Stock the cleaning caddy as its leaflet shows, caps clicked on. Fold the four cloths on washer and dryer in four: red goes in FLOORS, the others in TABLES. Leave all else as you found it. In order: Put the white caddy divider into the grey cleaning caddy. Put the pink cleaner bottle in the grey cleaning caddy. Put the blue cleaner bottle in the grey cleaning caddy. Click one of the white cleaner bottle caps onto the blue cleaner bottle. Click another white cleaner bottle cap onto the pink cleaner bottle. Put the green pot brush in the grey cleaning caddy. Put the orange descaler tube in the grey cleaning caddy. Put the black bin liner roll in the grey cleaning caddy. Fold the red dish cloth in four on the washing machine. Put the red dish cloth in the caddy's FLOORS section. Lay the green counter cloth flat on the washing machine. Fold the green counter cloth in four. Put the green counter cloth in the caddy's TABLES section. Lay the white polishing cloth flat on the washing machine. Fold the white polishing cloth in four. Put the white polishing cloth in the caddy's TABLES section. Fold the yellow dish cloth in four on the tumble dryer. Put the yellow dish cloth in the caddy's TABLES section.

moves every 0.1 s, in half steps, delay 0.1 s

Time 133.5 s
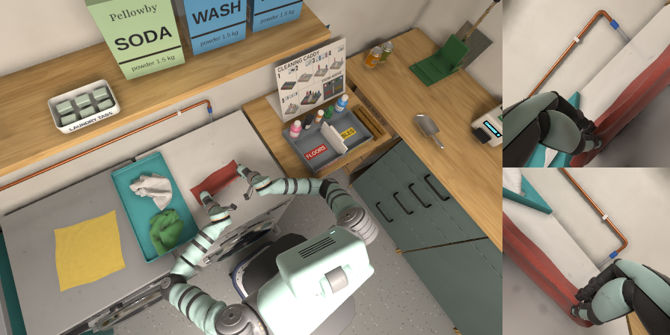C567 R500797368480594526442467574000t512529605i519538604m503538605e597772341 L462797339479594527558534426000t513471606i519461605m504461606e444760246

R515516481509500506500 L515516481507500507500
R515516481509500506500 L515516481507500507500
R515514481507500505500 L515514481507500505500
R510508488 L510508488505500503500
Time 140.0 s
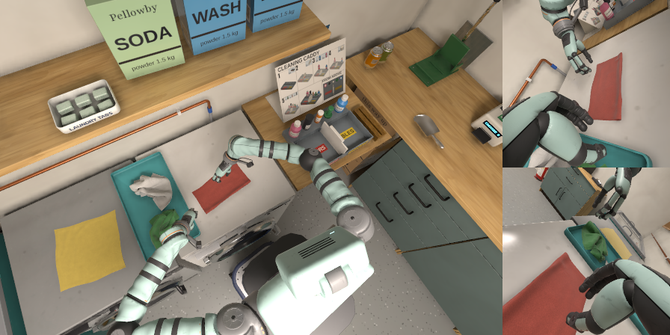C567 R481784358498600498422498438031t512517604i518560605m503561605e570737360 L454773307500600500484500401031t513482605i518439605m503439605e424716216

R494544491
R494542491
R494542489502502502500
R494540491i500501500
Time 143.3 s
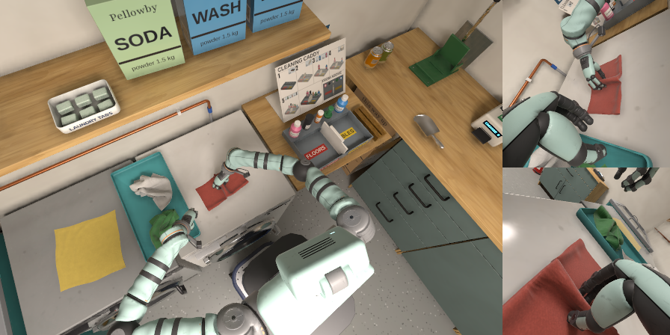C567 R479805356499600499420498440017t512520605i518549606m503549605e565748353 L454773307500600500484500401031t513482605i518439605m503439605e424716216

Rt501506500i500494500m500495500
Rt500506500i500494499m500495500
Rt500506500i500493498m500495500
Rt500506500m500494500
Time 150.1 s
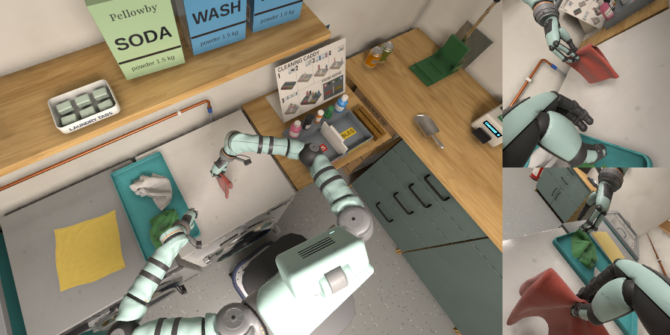C567 R478771356499600499420498440000t512528605i518541605m504540606e568730362 L454773307500600500484500401031t513482605i518439605m503439605e424716216

hold
hold
hold
hold
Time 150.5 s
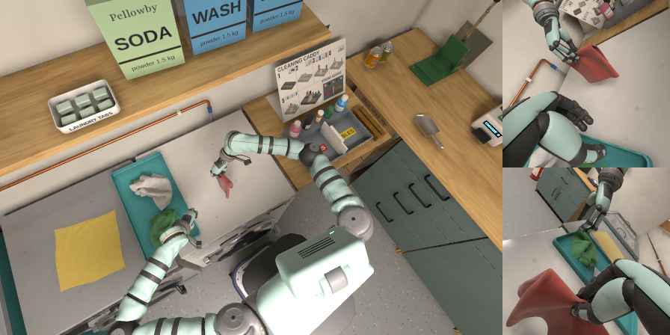C567 R478771356499600499420498440000t512528605i518541605m504540606e568730362 L454773307500600500484500401031t513482605i518439605m503439605e424716216

hold
R531490504500510500500
R559482509500520500500
R571478509500524500500
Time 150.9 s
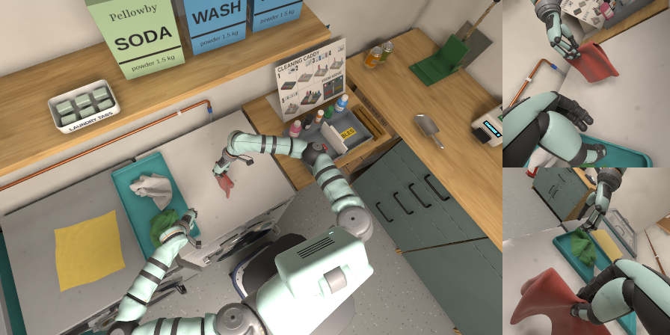C567 R483770356499600499417498444000t512528605i518541605m504540606e571730363 L454773307500600500484500401031t513482605i518439605m503439605e424716216

R571478509500524498500
R569480509500524498500
R567480509500524498500
R567480509500524498500
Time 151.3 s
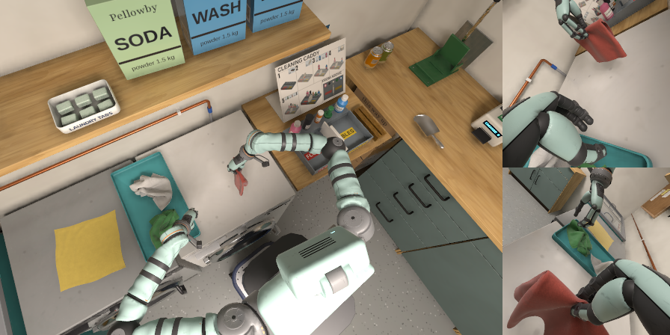C567 R498765359499600500408499461000t512528605i518541605m504540606e589726367 L454773307500600500484500401031t513482605i518439605m503439605e424716216

R569482509500524498500
R574486512500526498500
R580490515500528498500
R582494514500530500500
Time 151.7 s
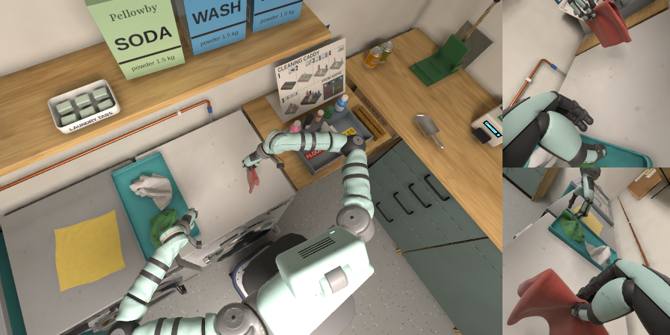C567 R513762361500600500402500480000t512528605i518541605m504540606e606721367 L454773307500600500484500401031t513482605i518439605m503439605e424716216

R582494514500530500500e581464476
R580494515500530498500
R580494515500530498500
R580494515498530500500
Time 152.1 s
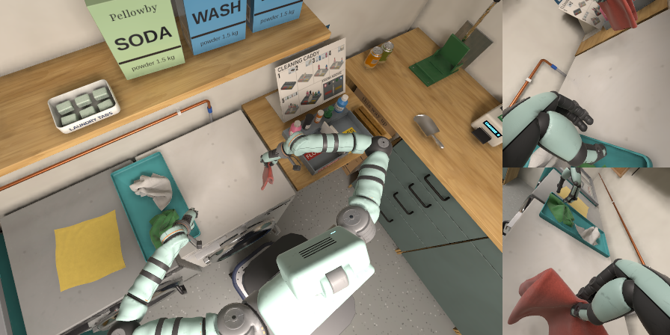C567 R531762365500600501400500503000t512528605i518541605m504540606e625713361 L454773307500600500484500401031t513482605i518439605m503439605e424716216

R580494515500530500500
R582494513500530498500
R582494513500528498500
R580492515500530500500
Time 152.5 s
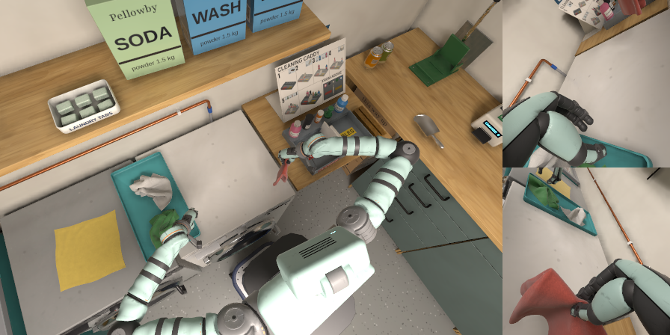C567 R549761368500600500404500526000t512528605i518541605m504540606e641702351 L454773307500600500484500401031t513482605i518439605m503439605e424716216

R578494515500530500500
R575496520500528498500
R570498525500526498500
R569498527500526500500
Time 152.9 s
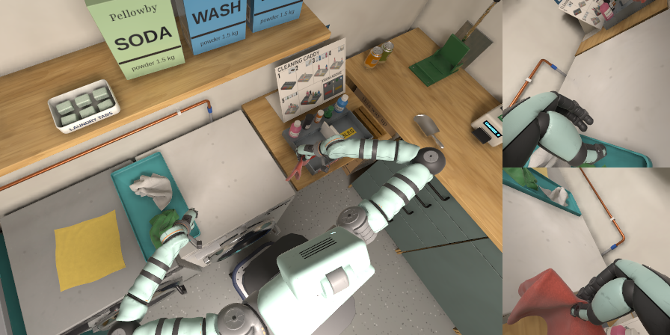C567 R566760373500600500412500547000t512528605i518540605m504540606e649689338 L454773307500600500484500401031t513482605i518439605m503439605e424716216

R569500527500526500500
R568500525500524498500
R568498525500524498500
R568498525500526500500
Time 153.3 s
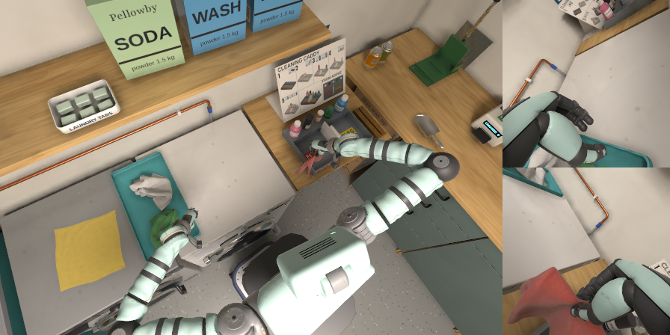C567 R581761379500600500422500563000t512528605i518540605m504540606e651680329 L454773307500600500484500401031t513482605i518439605m503439605e424716216

R568498525500526500500e503486475
R569498527502526500500
R568498525500526500500
R568498525500526498500
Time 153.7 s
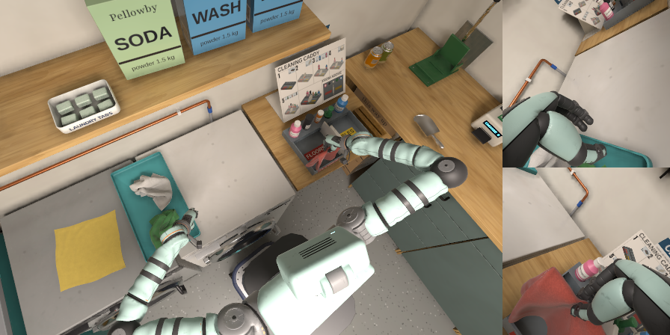C567 R596761385499600500436500577000t512529605i518540605m504540606e651676323 L454773307500600500484500401031t513482605i518439605m503439605e424717216

R564498524500524498500
R540498515500514498500
R513496504
hold
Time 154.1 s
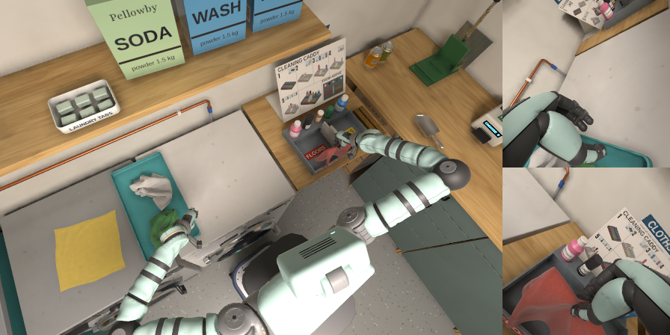C567 R607761390500600499447500585000t512529605i518540605m504540606e651674321 L454773307500600500484500401031t513482605i518439605m503439605e424717216

R502496498502500500500
hold
hold
hold
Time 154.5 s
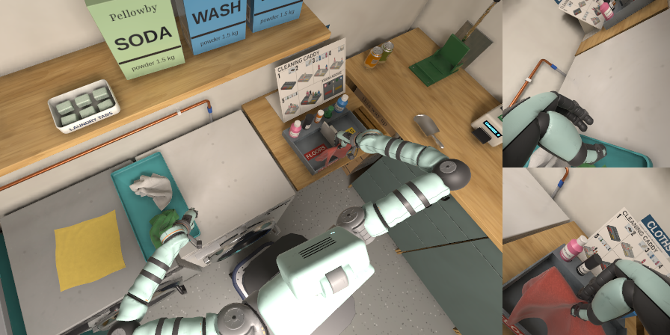C567 R607761390500600500448500585000t512529605i518540605m504540606e651674321 L454773307500600500484500401031t513482605i518439605m503439605e423717216

hold
R497496496
hold
hold
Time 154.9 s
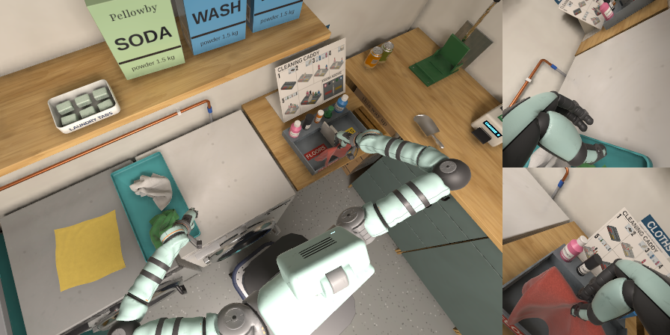C567 R607761390500600500448500585000t512529605i518540605m504540606e651674321 L454773307500600500484500401031t513482605i518439605m503439605e423717216

hold
hold
hold
hold
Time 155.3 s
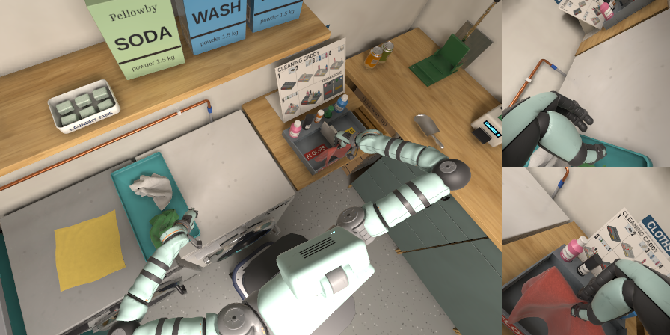C567 R607761390500600500448500585000t512529605i518540605m504540606e651674321 L454773307500600500484500401031t513482605i518439605m503439605e423717216

hold
R496508503
R493520507
R492524510
R494522509
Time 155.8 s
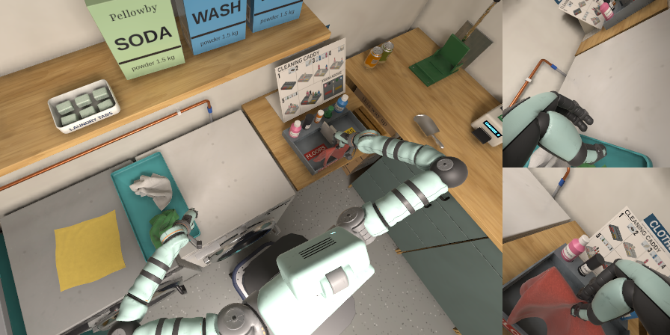C567 R606765391500600500447500585000t512529605i518540605m504540606e651675323 L454773307500600500484500401031t513482605i518439605m503439605e423717216

R496520503
R501518496
R504518491
R504518491
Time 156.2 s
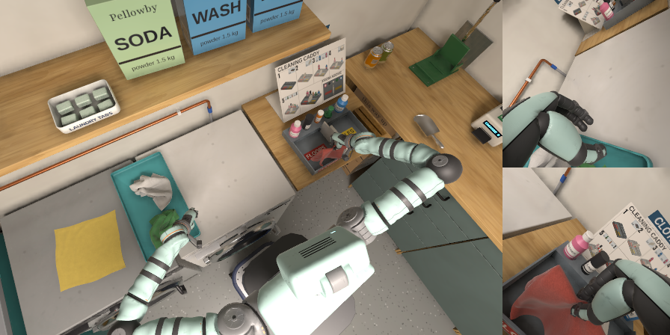C567 R605770392500600500447500585000t512529605i518540605m504540606e651678327 L454773307500600500484500401031t513482605i518439605m503439605e424717216

R505520493
R504520491
R504518491
R502518491
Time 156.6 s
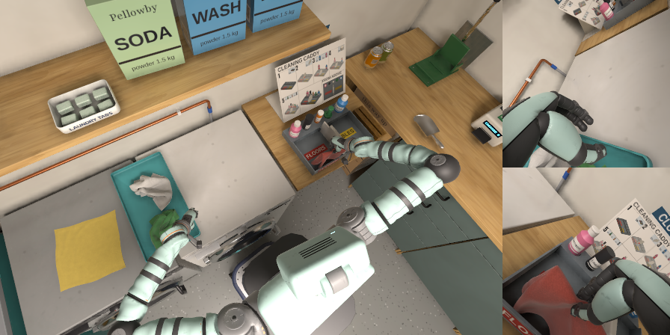C567 R606775390500600500447500585000t512529605i518540605m504540606e652681328 L454773307500600500484500401031t513482605i518439605m503439605e424717216

R496516501
R490512512
R489510516
R489510516
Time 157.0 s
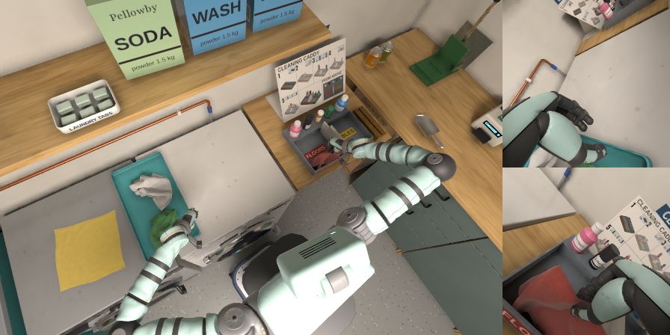C567 R605779392500600500447500585000t512529605i518540605m504540606e652684331 L454773307500600500484500401031t513482605i518439605m503439605e424717216

R489510516
R489510518
R489512518
R489514516
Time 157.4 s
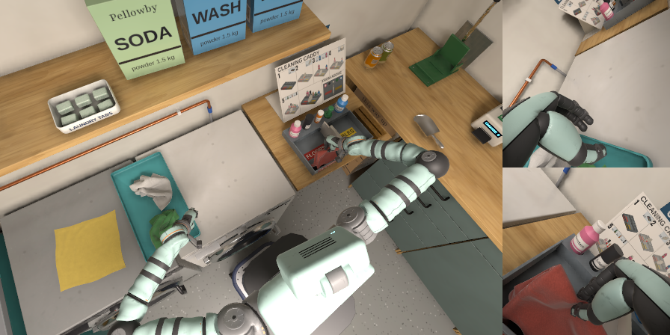C567 R602782396500600500447500585000t512529605i518540605m504540606e651689335 L454773307500600500484500401031t513482605i518439605m503439605e424717216

R489514516
R487514517500500500500
R489512518
R489512518500500498500
